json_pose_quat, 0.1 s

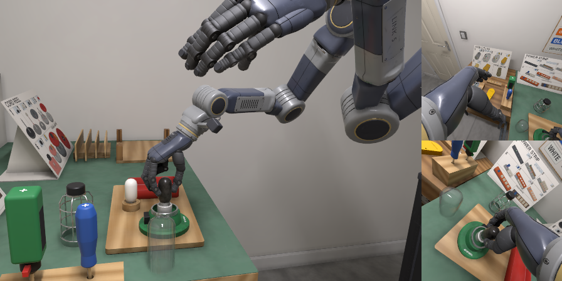R 531 -217 115, -1 -1 -100, 99 14 -1, 26, tips 15 25 124, 24 65 125, 7 67 125, -10 40 59, -21 40 53. L 500 106 423, 42 -47 -78, -80 -59 -7, 96, tips 15 12 123, 21 -106 124, 4 -106 125, -13 -107 122, -28 -104 102. Base. Camera 623 547 423, -25 -94 -23, -97 24 5
{"right": {"position": [0.531, -0.217, 0.115], "rotation": [0.001, 0.655, 0.756, -0.006], "gripper": 0.026, "thumb": [0.015, 0.025, 0.124], "index": [0.024, 0.065, 0.125], "middle": [0.007, 0.067, 0.125], "ring": [-0.010, 0.040, 0.059], "little": [-0.021, 0.040, 0.053]}, "left": {"position": [0.500, 0.106, 0.423], "rotation": [0.118, 0.837, -0.434, 0.312], "gripper": 0.096, "thumb": [0.015, 0.012, 0.123], "index": [0.021, -0.106, 0.124], "middle": [0.004, -0.106, 0.125], "ring": [-0.013, -0.107, 0.122], "little": [-0.028, -0.104, 0.102]}, "base": [0.000, 0.000, 0.000]}

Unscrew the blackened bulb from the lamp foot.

{"right": {"position": [0.531, -0.218, 0.114], "rotation": [-0.001, 0.494, 0.870, -0.003], "gripper": 0.011, "thumb": [0.016, 0.040, 0.121], "index": [0.023, 0.057, 0.123], "middle": [0.006, 0.060, 0.122], "ring": [-0.010, 0.041, 0.057], "little": [-0.021, 0.040, 0.052]}}
